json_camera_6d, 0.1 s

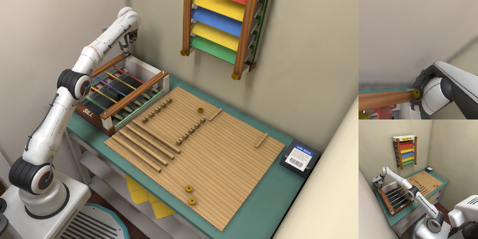R -290 -374 1587, -3 65 76, -28 -74 61, 37, tips 21 38 177, 34 96 178, 9 96 178, -14 57 93, -31 55 84. Base. Camera 1034, 2 -70 -72
{"arm": {"position": [-0.290, -0.374, 1.587], "rotation": [-0.958, 0.195, -0.210, -0.284, -0.737, 0.613], "gripper": 0.037, "thumb": [0.021, 0.038, 0.177], "index": [0.034, 0.096, 0.178], "middle": [0.009, 0.096, 0.178], "ring": [-0.014, 0.057, 0.093], "little": [-0.031, 0.055, 0.084]}, "base": [0.000, 0.000, 0.000]}

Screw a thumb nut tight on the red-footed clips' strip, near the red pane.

{"arm": {"position": [-0.291, -0.375, 1.587], "rotation": [-0.958, 0.194, -0.210, -0.283, -0.737, 0.614], "gripper": 0.030, "thumb": [0.022, 0.043, 0.176], "index": [0.034, 0.095, 0.178], "middle": [0.009, 0.093, 0.177], "ring": [-0.014, 0.057, 0.093], "little": [-0.031, 0.056, 0.084]}, "base": [0.000, 0.000, 0.000]}
